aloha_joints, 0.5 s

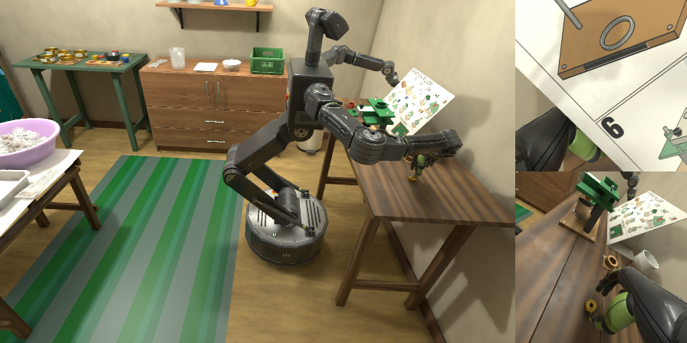R joints 84 74 -87 94 120 -68 -62, 442 -335 849, -1 0 -100, 27 96 0, 38, tips 15 20 124, 24 73 125, 6 73 125, -10 40 66, -21 39 60. L joints 97 57 -106 75 82 -46 23, 618 392 844, 0 0 -100, -100 0 0, 38, tips 15 -20 125, 24 -74 125, 7 -73 125, -10 -40 66, -22 -39 60. Torso joints 308. Base. Camera -157 -1244 1476, -2 80 -60, 100 5 3
[1.693, 0.988, -1.854, 1.304, 1.439, -0.807, 0.409, 0.40, 0.015, -0.020, 0.125, 0.024, -0.074, 0.125, 0.007, -0.073, 0.125, -0.010, -0.040, 0.066, -0.022, -0.039, 0.060, 1.471, 1.292, -1.512, 1.635, 2.102, -1.191, -1.078, 0.39, 0.015, 0.020, 0.124, 0.024, 0.073, 0.125, 0.006, 0.073, 0.125, -0.010, 0.040, 0.066, -0.021, 0.039, 0.060, 0.308, 0.000, 0.000, 0.000]

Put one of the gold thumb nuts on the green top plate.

[1.693, 0.988, -1.855, 1.305, 1.438, -0.807, 0.410, 0.40, 0.015, -0.020, 0.124, 0.024, -0.073, 0.125, 0.007, -0.074, 0.125, -0.010, -0.040, 0.066, -0.021, -0.039, 0.059, 1.454, 1.296, -1.516, 1.631, 2.099, -1.178, -1.095, 0.39, 0.015, 0.020, 0.124, 0.024, 0.074, 0.125, 0.006, 0.072, 0.125, -0.010, 0.040, 0.066, -0.021, 0.039, 0.059, 0.308, 0.000, 0.000, 0.000]
